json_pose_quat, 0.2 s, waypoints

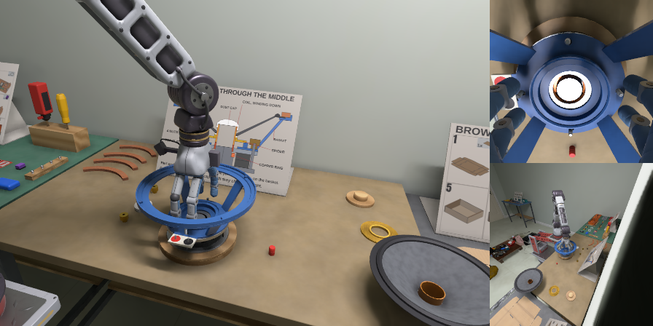R 642 -295 93, -1 -1 -100, 100 0 -1, 105, tips 19 -60 146, 18 61 146, -18 60 147, -18 -61 146. Base. Camera 109 -533 488, 87 21 -45, 26 -96 5
{"arm": {"position": [0.642, -0.295, 0.093], "rotation": [0.000, 0.707, 0.707, -0.005], "gripper": 0.105, "thumb": [0.019, -0.060, 0.146], "index": [0.018, 0.061, 0.146], "middle": [-0.018, 0.060, 0.147], "ring": [-0.018, -0.061, 0.146]}, "base": [0.000, 0.000, 0.000]}

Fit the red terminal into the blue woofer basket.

{"arm": {"position": [0.642, -0.295, 0.132], "rotation": [-0.001, 0.707, 0.707, -0.005], "thumb": [0.018, -0.061, 0.146], "index": [0.018, 0.060, 0.146]}}
